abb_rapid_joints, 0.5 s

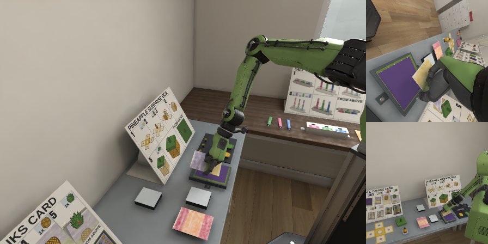R joints -54 86 112 -14 22, 340 -429 83, 30 -44 -85, 57 79 -21, 37, tips 16 16 124, 20 32 83, 2 105 126, -9 30 78. Torso joints 732. Camera 745 150 728, -38 -76 -53, -89 45 -2
MoveAbsJ [-54.5,86.4,111.6,-14.3,21.5], vmax, fine, tool0;
g_MoveTo 37.1;
Set_thumb [15.5,16.1,124.4];
Set_index [19.6,31.5,83.1];
Set_middle [1.8,105.0,126.3];
Set_ring [-8.8,30.3,78.1];
Set_torso [732.2];

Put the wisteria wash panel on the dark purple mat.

MoveAbsJ [-53.2,73.1,103.4,0.3,8.5], vmax, fine, tool0;
g_MoveTo 22.2;
Set_thumb [15.1,21.8,124.0];
Set_index [19.6,31.6,83.8];
Set_middle [2.1,99.9,127.1];
Set_ring [-8.8,30.2,78.0];
